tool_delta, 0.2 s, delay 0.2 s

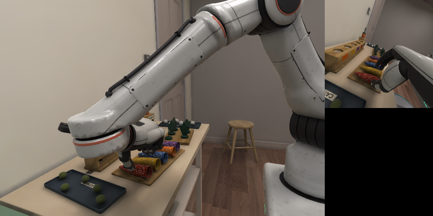R -89 257 546, -4 88 48, 41 -42 81, 54, tips 22 29 177, 34 104 178, 9 104 178, -14 57 94, -30 55 85. Base. Camera 1103, -1 19 98, 100 4 0

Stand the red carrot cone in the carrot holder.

R500498501500500500500t500500500i500500500m500500500r499500500l500500500 B500500500
